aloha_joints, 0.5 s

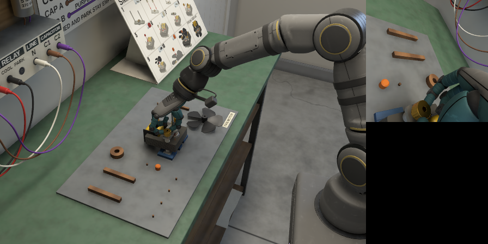R joints 42 26 23 101 31 37 -74, 520 -92 934, -4 1 -100, 87 49 -2, 7, tips 12 25 91, 17 51 92, 6 37 59. Torso joints 531. Base. Camera 296 653 1608, 18 -75 -63, -96 -26 3
[0.733, 0.455, 0.410, 1.762, 0.543, 0.645, -1.285, 0.08, 0.012, 0.025, 0.091, 0.017, 0.051, 0.092, 0.006, 0.037, 0.059, 0.531, 0.000, 0.000, 0.000]

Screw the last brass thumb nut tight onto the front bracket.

[0.733, 0.455, 0.411, 1.765, 0.545, 0.643, -1.285, 0.16, 0.015, 0.021, 0.091, 0.015, 0.056, 0.092, 0.006, 0.037, 0.058, 0.531, 0.000, 0.000, 0.000]
